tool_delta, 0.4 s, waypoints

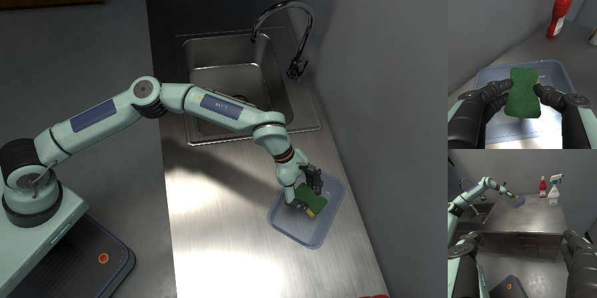R -333 696 -87, 74 54 39, 30 25 -92, 152, tips 0 -92 177, 15 90 178, -15 90 178. L 312 955 328, 54 75 -38, -57 -1 -82, 40, tips 0 32 177, 15 -28 178, -15 -34 178. Camera 1973, 5 89 45, 100 -6 0

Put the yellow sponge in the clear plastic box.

R500500500 L472499545500500500485t500495499i500503499m500505499
